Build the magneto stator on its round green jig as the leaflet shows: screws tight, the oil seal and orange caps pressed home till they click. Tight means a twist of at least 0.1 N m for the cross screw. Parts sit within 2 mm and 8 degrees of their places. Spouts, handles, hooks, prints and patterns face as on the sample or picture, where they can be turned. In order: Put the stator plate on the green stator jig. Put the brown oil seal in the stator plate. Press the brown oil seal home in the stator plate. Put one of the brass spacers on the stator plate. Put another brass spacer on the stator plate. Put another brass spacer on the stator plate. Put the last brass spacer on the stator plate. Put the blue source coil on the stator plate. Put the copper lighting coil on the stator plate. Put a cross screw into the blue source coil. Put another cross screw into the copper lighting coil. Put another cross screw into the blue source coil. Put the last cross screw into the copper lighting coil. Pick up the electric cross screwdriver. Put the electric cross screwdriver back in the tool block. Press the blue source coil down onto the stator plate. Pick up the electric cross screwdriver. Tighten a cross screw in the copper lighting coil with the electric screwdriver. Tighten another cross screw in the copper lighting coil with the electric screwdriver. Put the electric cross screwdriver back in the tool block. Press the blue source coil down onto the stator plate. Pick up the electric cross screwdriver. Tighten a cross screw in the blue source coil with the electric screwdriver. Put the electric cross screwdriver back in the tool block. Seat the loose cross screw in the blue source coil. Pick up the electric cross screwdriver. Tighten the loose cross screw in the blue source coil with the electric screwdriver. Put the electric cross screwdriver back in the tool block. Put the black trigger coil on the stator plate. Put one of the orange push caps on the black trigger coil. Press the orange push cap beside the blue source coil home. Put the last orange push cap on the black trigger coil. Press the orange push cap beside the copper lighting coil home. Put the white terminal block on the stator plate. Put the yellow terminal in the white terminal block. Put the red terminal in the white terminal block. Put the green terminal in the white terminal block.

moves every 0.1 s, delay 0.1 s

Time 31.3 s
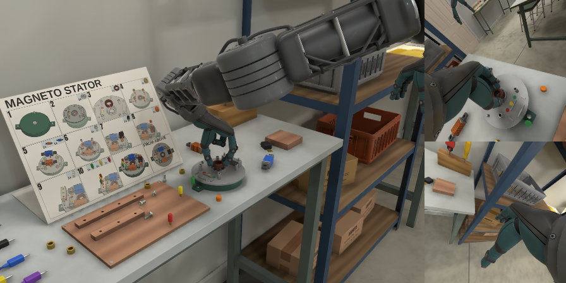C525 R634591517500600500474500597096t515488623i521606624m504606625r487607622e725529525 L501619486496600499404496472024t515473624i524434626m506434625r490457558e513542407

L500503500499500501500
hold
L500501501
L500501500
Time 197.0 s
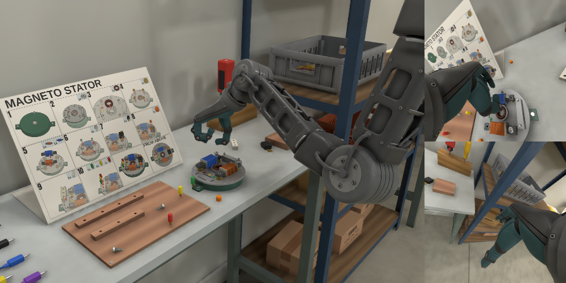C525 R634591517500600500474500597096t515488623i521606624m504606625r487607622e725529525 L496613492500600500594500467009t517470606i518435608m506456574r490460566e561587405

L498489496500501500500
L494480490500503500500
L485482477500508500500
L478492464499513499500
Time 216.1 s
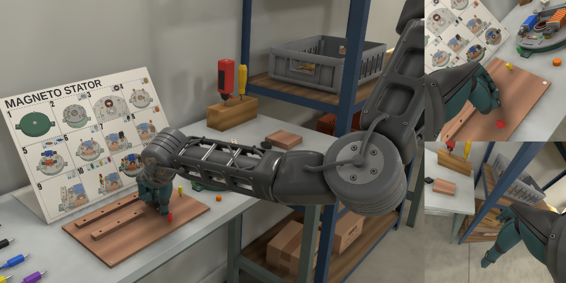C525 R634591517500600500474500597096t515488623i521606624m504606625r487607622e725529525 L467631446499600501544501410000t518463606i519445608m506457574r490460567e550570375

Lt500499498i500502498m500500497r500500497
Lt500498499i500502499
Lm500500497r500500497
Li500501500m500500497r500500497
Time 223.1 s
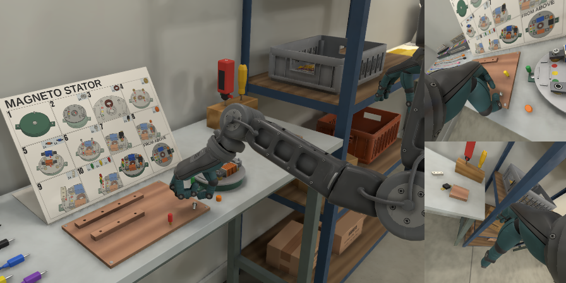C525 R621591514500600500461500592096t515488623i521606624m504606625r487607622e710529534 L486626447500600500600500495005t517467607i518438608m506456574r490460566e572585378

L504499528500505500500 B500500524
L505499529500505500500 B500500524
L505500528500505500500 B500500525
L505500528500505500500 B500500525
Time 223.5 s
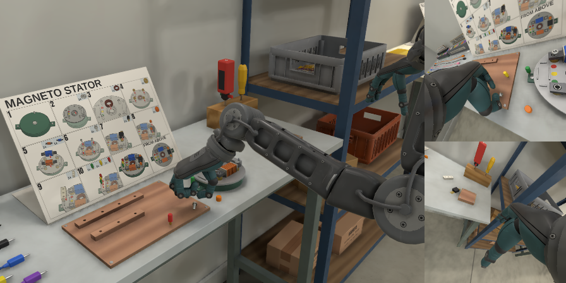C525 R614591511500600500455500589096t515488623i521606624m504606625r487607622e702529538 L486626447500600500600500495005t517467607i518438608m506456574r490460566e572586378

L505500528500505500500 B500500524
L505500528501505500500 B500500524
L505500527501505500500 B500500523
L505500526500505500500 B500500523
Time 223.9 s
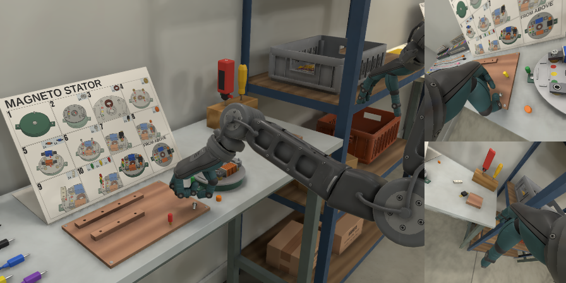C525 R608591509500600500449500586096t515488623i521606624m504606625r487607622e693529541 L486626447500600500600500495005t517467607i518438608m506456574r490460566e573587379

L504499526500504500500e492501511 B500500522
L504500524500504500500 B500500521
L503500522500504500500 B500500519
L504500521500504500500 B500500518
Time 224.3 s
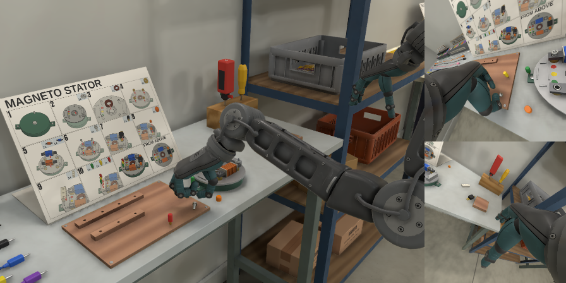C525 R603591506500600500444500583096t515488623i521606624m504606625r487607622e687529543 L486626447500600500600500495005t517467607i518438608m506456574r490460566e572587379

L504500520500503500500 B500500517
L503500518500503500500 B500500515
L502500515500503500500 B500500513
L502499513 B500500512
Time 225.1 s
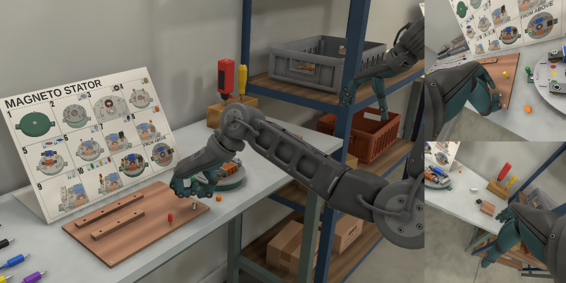C525 R597591502500600500438500578096t515488623i521606624m504606625r487607622e677529546 L486626447500600500600500495005t517467607i518438608m506456574r490460566e573588380

L500500501
hold
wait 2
R500503500 L500499500
R500507500e500507500 Le498507500
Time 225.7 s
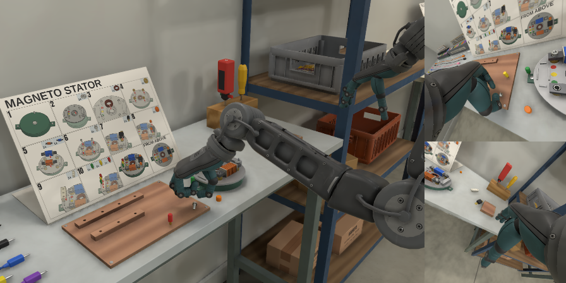C525 R597591502500600500438500578096t515488623i521606624m504606625r487607622e677529546 L486626447500600500600500495005t517467607i518438608m506456574r490460566e573588380

R500512500e500512500 Le497512500
R500515500e500516500 Le497516500
R500516500e500517500 Le496516501
R500518500e500519500 Le495518501
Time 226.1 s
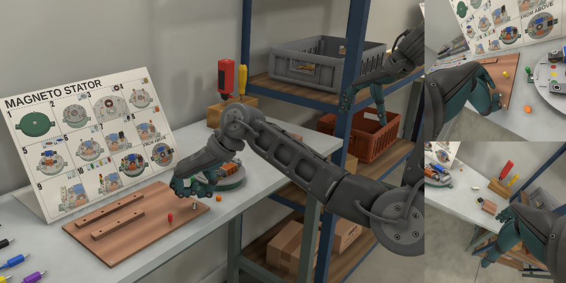C525 R597597502500600500438500578096t515488623i521606624m504606625r487607622e677535546 L486626447500600500600500495005t517467607i518438608m506456574r490460566e572594380

R500518500e500518500 Le495517501
R500516500e500517500 L500500500e496516502
R500513500e500514500 L499500500e496513502
R500510500e500510500 Le497510501
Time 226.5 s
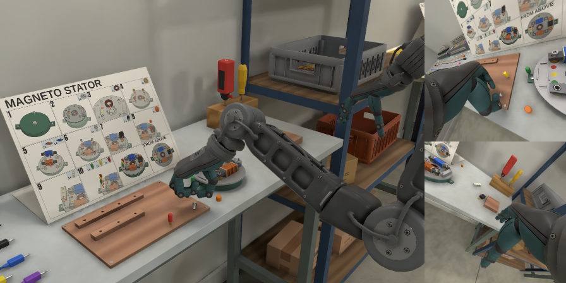C525 R597604502500600500438500578096t515488623i521606624m504606625r487607622e677542546 L486626447500600500600500495005t517467607i518438608m506456574r490460566e570601380

R500506500
hold
hold
hold
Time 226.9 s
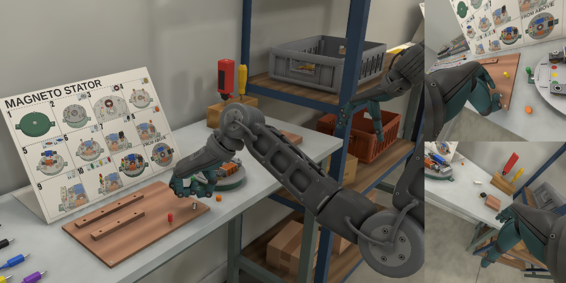C525 R597606502500600500438500578096t515488623i521606624m504606625r487607622e677544546 L486625447500600500600500495005t517467607i518438608m506456574r490460566e570602381

L501489500t500503500i499498500
L501479500500501500500
L499481500500507500500i500498500
L499490500500513500500
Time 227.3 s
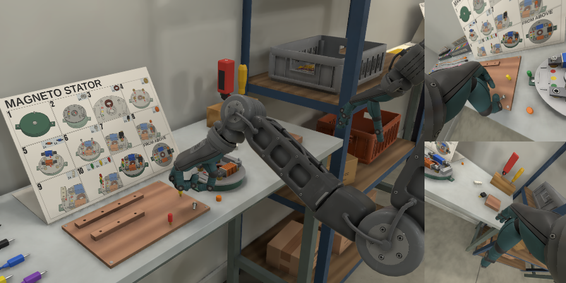C525 R597606502500600500438500578096t515488623i521606624m504606625r487607622e677544546 L486619447500600500600500491009t517470607i518436608m506456574r490460566e568601380

L500496500500517500500
L501499500500518500500
L500500501500518500500
L500500501500519500500
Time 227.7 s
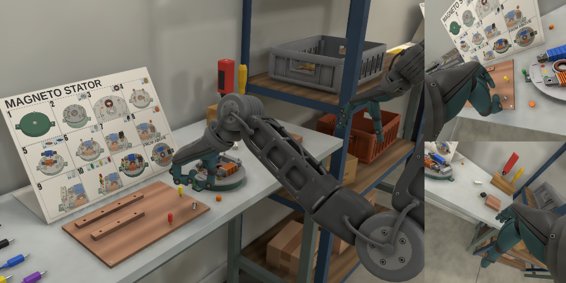C525 R597606502500600500438500578096t515488623i521606624m504606625r487607622e677544546 L486618447500600500594500466009t517470607i518436608m506456574r490460566e566599374

L500501500501519499500
L500501500501518499500
L500500500500518500500
L500500500500518500500
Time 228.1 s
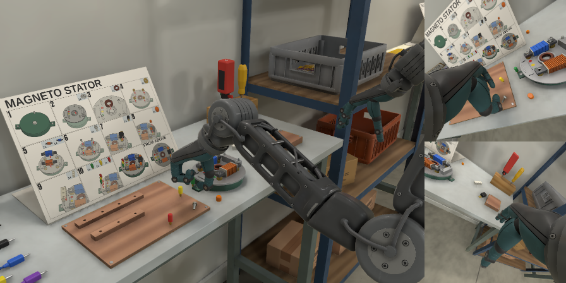C525 R597606502500600500438500578096t515488623i521606624m504606625r487607622e677544546 L486618448500600500581500441009t517470607i518436608m506456574r490460566e563596368

L500500500500518500500
L500501501501519500500
L500500501501519499500
L500500500500518499500
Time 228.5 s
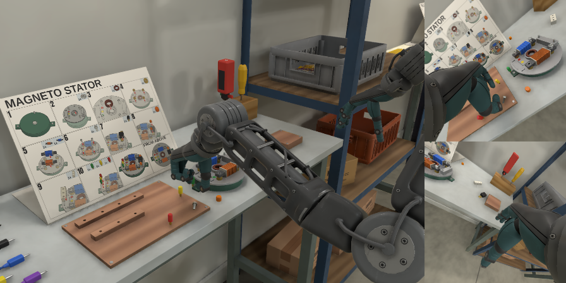C525 R597606502500600500438500578096t515488623i521606624m504606625r487607622e677544546 L486618448500600500562500421009t517470607i518436608m506456574r490460566e559593364

L499500500500518500500
L500501501500518500500
L500500501500519500500
L500500501500519500500
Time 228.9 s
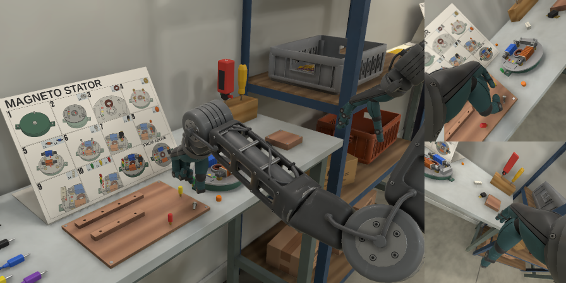C525 R597606502500600500438500578096t515488623i521606624m504606625r487607622e677544546 L486618448500600500538500408009t517470607i518436608m506456574r490460566e554589362

L500500500501518499500
L500500500501518499500
L500500500500519500500
L500500501500519500500
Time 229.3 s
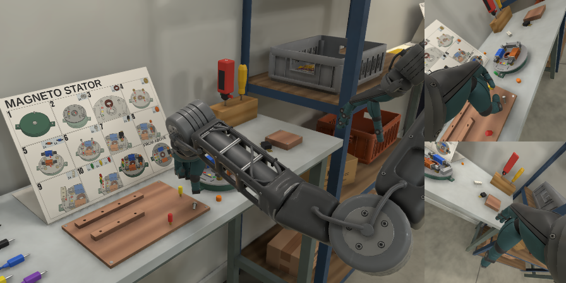C525 R597606502500600500438500578096t515488623i521606624m504606625r487607622e677544546 L486618449500600501512501401009t517470607i518436608m506456574r490460566e549585362

L500500501500518500500
L500500500500518500500
L500500500500518500500
L500500501500519500500
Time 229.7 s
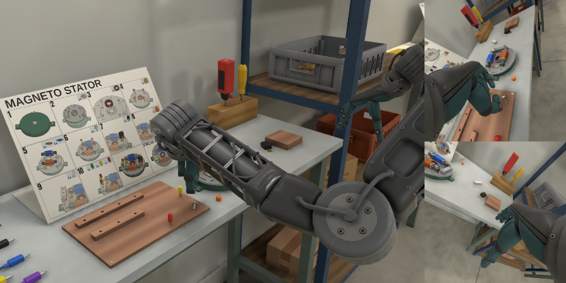C525 R597606502500600500438500578096t515488623i521606624m504606625r487607622e677544546 L486618449500600501484501401009t517470607i518436608m506456574r490460566e544582365

L500500501500519500500
L500500500500518500500
L500500500500518500500
L500500501500519499500
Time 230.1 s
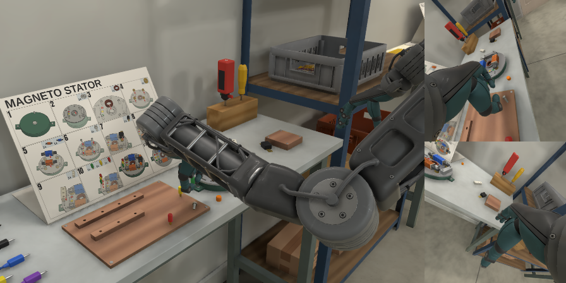C525 R597606502500600500438500578096t515488623i521606624m504606625r487607622e677544546 L486618449500600501458501409009t517470607i518436608m506456574r490460566e539579370

L499500501500519500500
L499500501500518500500
L500500500499518500500
L500499501500518500500
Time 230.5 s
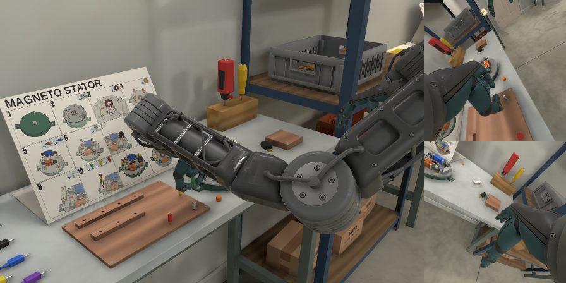C525 R597606502500600500438500578096t515488623i521606624m504606625r487607622e677544546 L486618449500600501435501424009t517470607i518436608m506456574r490460566e534576376

L500499501500518500500
L500500501500519500500
L500500501500519500500
L500500501500518500500
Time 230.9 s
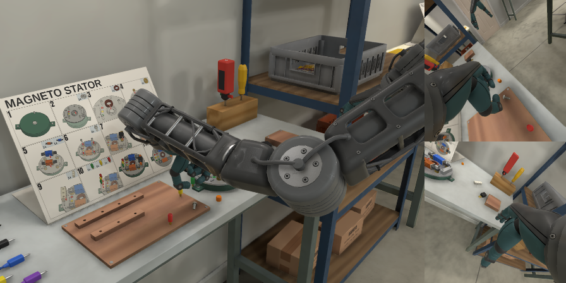C525 R597606502500600500438500578096t515488623i521606624m504606625r487607622e677544546 L486618450500600502416501445009t517470607i518436608m506456574r490460566e531574383

L500500501499518500500
L500500500499518500500e490488512
L499500501500519500500e489484509
L499501500500518500500
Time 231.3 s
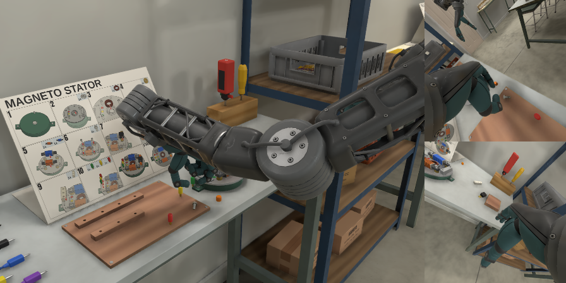C525 R597606502500600500438500578096t515488623i521606624m504606625r487607622e677544546 L486618450500600501405501470009t517470607i518436608m506456574r490460566e527569388

L500508500500513500500e494490508
L501517500500508500500e496493505
L500522499500504500500e499498505
L500521500
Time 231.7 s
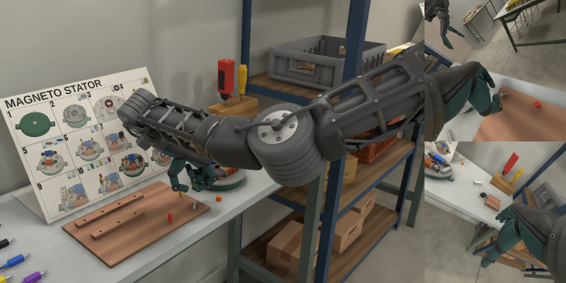C525 R597606502500600500438500578096t515488623i521606624m504606625r487607622e677544546 L486624450501600501401501484009t517470607i518436608m506456574r490460566e525566392

L500514500
hold
hold
hold
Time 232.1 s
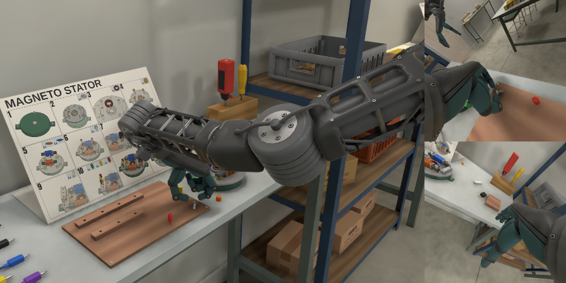C525 R597606502500600500438500578096t515488623i521606624m504606625r487607622e677544546 L486628450501600501401501484009t517470607i518436608m506456574r490460566e526567393

hold
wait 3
L501501500500506500500
L502503500500512500500
L502504500500516500500
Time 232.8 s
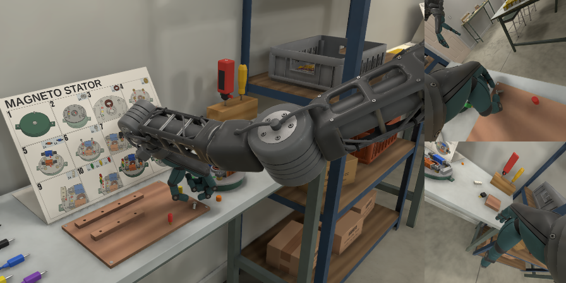C525 R597606502500600500438500578096t515488623i521606624m504606625r487607622e677544546 L486628450501600501401501489009t517470607i518436608m506456574r490460566e526567394

L502505500500516500500
L502507500500511500500
L501509500500506500500
L500506499
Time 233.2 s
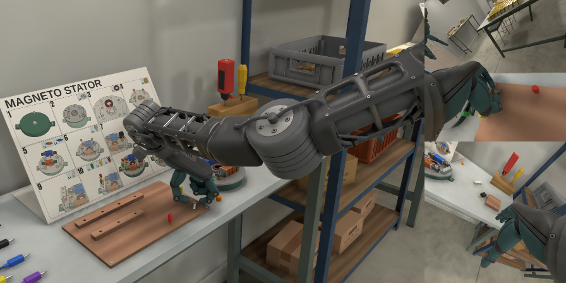C525 R597606502500600500438500578096t515488623i521606624m504606625r487607622e677544546 L487631450501600501400501508009t517470607i518436608m506456574r490460566e526567398

hold
hold
Lt500495500i500505500
hold
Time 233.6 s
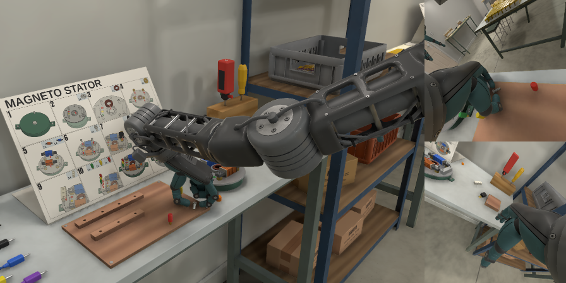C525 R597606502500600500438500578096t515488623i521606624m504606625r487607622e677544546 L487632450501600501400501509008t517469607i518436608m506456574r490460566e526567398

Li500505500
Li500505500
Lt500499500i500505500
Lt500498500i500505500
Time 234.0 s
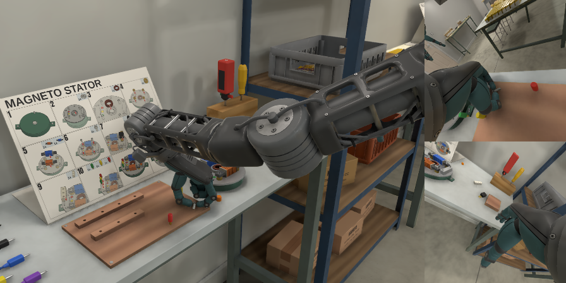C525 R597606502500600500438500578096t515488623i521606624m504606625r487607622e677544546 L487632450501600501400501509001t517466607i518442608m506456574r490460566e526567398

Lt500501499i500500499m500500499
L500501500m500500498r500500499
Lr500500498
Lt500499500i500502500m500500498
